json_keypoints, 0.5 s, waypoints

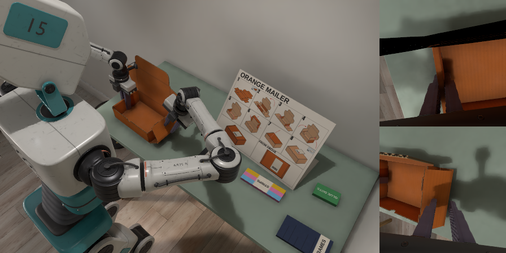R 440 -58 93, -1 41 -91, 0 -91 -41, 28. L 440 230 23, -2 1 -100, 1 -100 -1, 9. Base. Camera -126 -687 1062, 48 44 -76, 67 -74 -1
{"right": {"points": [440.5, -106.4, 203.0, 439.7, -35.8, 103.0, 439.9, -79.4, 83.6]}, "left": {"points": [442.1, 228.9, 142.6, 440.3, 215.1, 22.6, 440.1, 243.9, 22.7]}, "base": [0.0, 0.0, 0.000]}

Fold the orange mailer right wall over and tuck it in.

{"right": {"points": [441.0, -72.1, 183.1, 440.2, 7.6, 90.2, 440.5, -34.2, 66.7]}, "left": {"points": [441.9, 228.3, 143.0, 440.5, 218.6, 23.0, 440.3, 238.6, 23.0]}}
